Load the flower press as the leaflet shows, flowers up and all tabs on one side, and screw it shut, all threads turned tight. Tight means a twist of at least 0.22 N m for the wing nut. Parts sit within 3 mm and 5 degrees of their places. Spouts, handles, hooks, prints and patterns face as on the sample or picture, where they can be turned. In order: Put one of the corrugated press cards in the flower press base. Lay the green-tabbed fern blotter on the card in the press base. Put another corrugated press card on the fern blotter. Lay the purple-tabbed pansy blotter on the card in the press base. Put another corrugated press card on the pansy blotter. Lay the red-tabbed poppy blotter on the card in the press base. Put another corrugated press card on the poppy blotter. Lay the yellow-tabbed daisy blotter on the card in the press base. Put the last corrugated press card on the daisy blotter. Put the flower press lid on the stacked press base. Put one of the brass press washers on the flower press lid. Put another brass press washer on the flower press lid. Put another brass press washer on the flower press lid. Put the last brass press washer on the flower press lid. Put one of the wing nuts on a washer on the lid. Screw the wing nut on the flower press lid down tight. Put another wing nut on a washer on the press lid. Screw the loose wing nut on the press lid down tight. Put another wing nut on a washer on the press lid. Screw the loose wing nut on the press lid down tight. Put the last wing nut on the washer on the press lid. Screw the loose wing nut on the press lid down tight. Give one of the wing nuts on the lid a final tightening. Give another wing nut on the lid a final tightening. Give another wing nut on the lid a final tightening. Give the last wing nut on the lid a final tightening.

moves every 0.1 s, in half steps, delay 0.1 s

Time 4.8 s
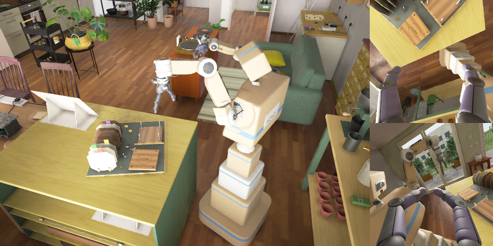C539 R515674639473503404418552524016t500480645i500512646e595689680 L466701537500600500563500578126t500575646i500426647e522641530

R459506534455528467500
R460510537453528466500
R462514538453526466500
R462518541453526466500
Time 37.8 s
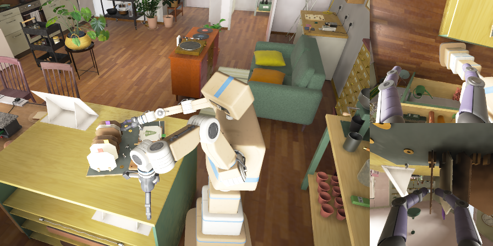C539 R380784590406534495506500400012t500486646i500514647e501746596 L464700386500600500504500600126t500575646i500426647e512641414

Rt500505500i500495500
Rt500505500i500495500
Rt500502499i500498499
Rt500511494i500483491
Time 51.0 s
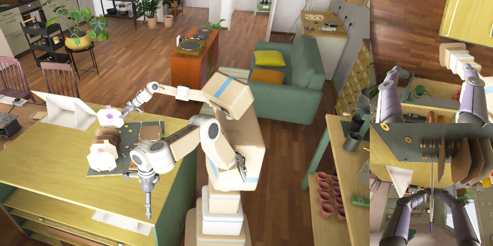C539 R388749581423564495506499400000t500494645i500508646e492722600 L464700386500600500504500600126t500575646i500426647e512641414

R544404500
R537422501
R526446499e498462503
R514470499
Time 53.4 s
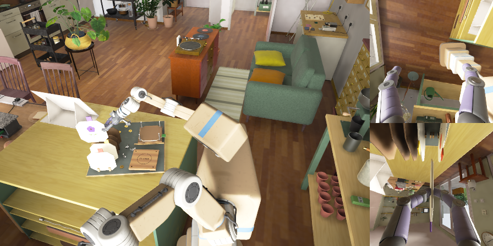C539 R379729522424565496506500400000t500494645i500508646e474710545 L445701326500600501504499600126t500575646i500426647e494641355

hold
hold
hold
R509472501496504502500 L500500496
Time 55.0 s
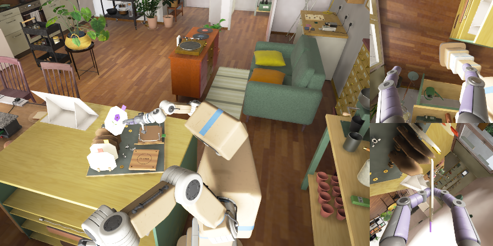C539 R404741546409536520459430441000t500494645i500508646e511729566 L445700328500600500504500600126t500575646i500426647e494641355

R552542542459542522500
R554540543458542524500
R552538542458540524500
R553540545461542523500
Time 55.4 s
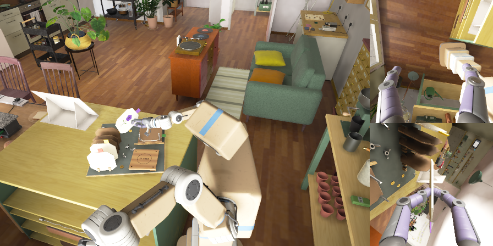C539 R415750556412531536460411477000t500494645i500508646e524730569 L445700328500600500504500600126t500575646i500426647e493641355

R552538546461542523500
R552540549459544522500e508556475
R552538549459544522500
R552542549458544524500
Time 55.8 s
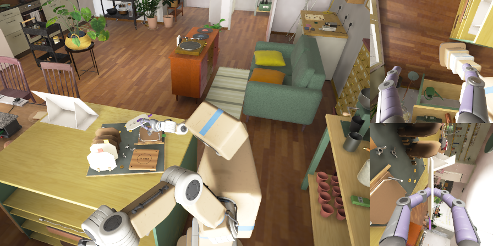C539 R425758565420531552472405515000t500494645i500508646e529738566 L445700328500600500504500600126t500575646i500426647e493641355

R549546547461542523500
R539558541470534520500
R527570532478526515500
R514566520489514507500
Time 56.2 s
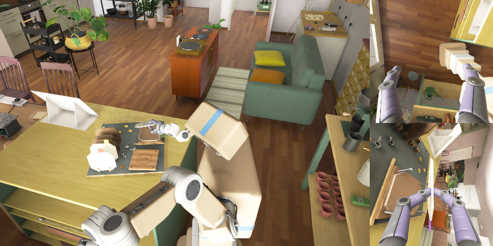C539 R435770575430535563493410543000t500494645i500508646e532747561 L445700328500600500504500600126t500575646i500426647e493641355

R507552509496506502500
R502528501
R501508498
hold
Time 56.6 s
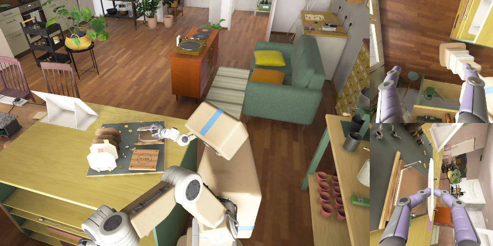C539 R436780577433536564497412547000t500494645i500508646e534752557 L445700328500600500504500600126t500575646i500426647e493641355

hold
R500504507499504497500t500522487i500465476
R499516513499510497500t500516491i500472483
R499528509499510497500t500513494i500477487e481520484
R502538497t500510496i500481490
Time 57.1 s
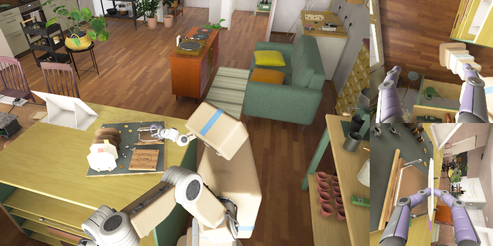C539 R435782578435537566498412547000t500494645i500508646e533753556 L445700328500600500504500600126t500575646i500426647e493641355

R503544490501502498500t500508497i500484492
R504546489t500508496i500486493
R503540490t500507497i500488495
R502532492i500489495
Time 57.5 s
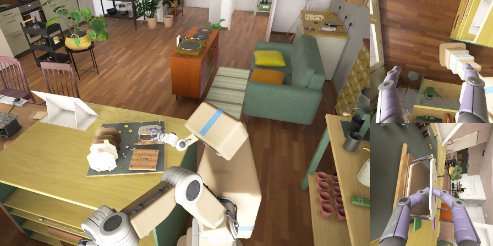C539 R436791577437538568498412547000t500492646i500508646e531758552 L445700328500600500504500600126t500575646i500426647e494641355

R501518494t500507497i500491496
Rt500507497
Ri500492496
R503496499t500506497
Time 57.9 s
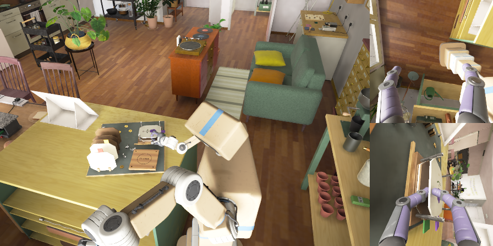C539 R435796576437538568498412547000t500491647i500508646e531760549 L445700328500600500504500600126t500575646i500426647e493641355

Ri500492497
hold
Rt500503499i500496499
Rt500501500i500500499
Rt500498500i500502500
Rt500496500i500504500
Rt500492499i500507500
Ri500506501
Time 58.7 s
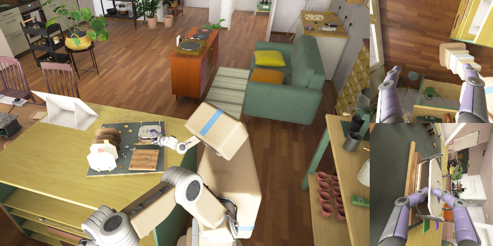C539 R436796576437538568498412547005t500489647i500510646e531760549 L445700328500600500504500600126t500575646i500426647e493641355

Rt500497499i500504501
hold
R503498495
R503498488
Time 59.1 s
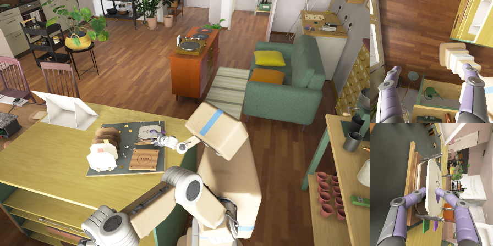C539 R436795576437538568498412547015t500484646i500515646e531760549 L445700328500600500504500600126t500575646i500426647e493641355

R502496480
R502496476t500498501
R504482474t500499501
R505458473
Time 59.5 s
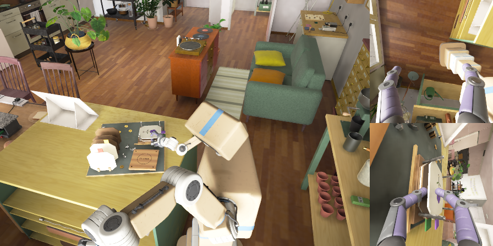C539 R436795573437538568498412547016t500483646i500516647e530762547 L445700328500600500504500600126t500575646i500426647e493641355

R502432473t500501500e486516480
R501410482e485528463
R502408489e480534451
R503424495e476532449
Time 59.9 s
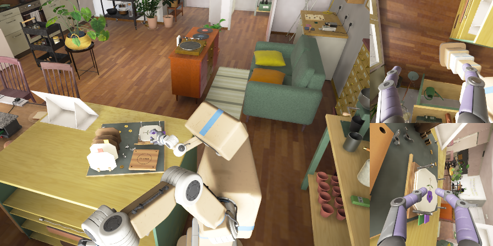C539 R436783568437538568497412547016t500484646i500516647e528765544 L445700328500600500504500600126t500575646i500426647e494641355

R502450497e477522461
Re486512480
hold
hold
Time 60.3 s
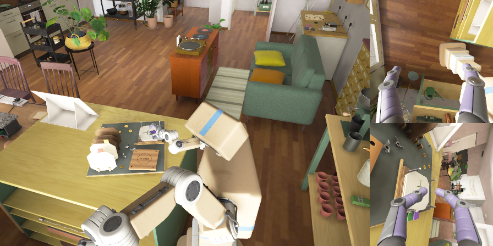C539 R436773567437538568497412547016t500484646i500516647e525769536 L445700327500600500504500600126t500575646i500426647e493641355

hold
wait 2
R502498501
hold
hold
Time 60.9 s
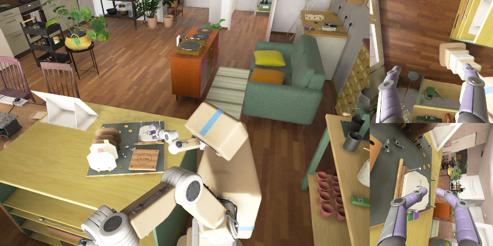C539 R436773568437538568498412547016t500484646i500516647e525769536 L445700327500600500504500600126t500575646i500426647e494641354

hold
B499497500
B497489500
B494477500
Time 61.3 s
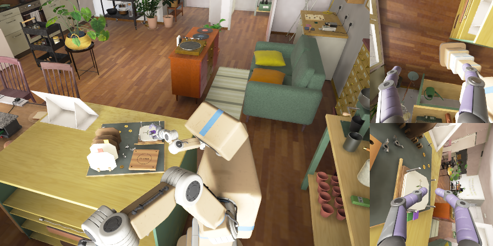C539 R436773568437538568498412547016t500484646i500516647e525769537 L445701328500600501504499600126t500575646i500426647e494641355

B491465501
B489454501
B487448501
B487446500
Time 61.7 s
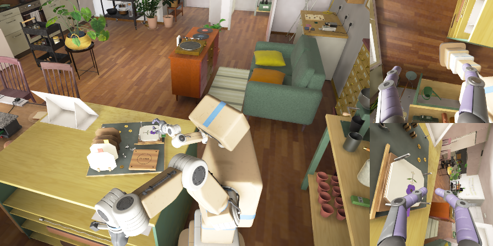C539 R441773584437538568498412547016t500484646i500516647e529769550 L450700343500600500504500600126t500575646i500426647e498641368

B487447500
B488451500
B489459500
B492469500
